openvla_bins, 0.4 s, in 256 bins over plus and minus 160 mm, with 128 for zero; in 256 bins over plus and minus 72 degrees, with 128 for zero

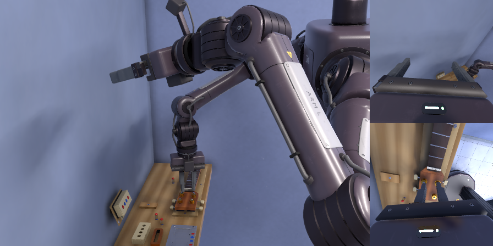R 11 219 1486, 3 95 31, 99 -7 13, 26. L -86 -103 841, -70 10 70, 65 -30 69, 110. Base. Camera 1592, -3 -95 -31

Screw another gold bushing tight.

117 128 130 126 46 101 60 128 128 128 128 128 128 255 128 128 128
